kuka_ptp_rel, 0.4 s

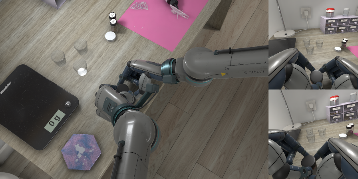R joints 67 1 68 37 12 -7 -37, 674 130 19, -1 76 -65, 100 3 2, 11, tips 14 22 122, 15 64 122, 7 33 70, -8 29 64, -17 31 57. L joints 71 43 78 84 13 39 -64, 667 138 44, 28 -51 -82, -87 -49 1, 10, tips 16 -25 122, 15 -69 123, 7 -33 80, -8 -30 73, -16 -31 63. Torso joints 816. Camera 392 277 745, 34 -22 -92, -59 -81 -2

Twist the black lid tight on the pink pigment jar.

R: PTP_REL {A1 -0.01, A2 -0.12, A3 -0.07, A4 -0.17, A5 0.03, A6 -0.08, A7 0.08}
R: GRIP(0.0)
L: PTP_REL {A1 13.70, A2 -4.76, A3 -21.56, A4 -8.46, A5 32.55, A6 -28.22, A7 -14.40}
L: GRIP(0.0)
L: SET_middle({middle_x -0.4, middle_y 0.9, middle_z -5.7})
L: SET_ring({ring_x 0.3, ring_y 1.5, ring_z -5.0})
L: SET_little({little_x -0.4, little_y 0.2, little_z -2.7})
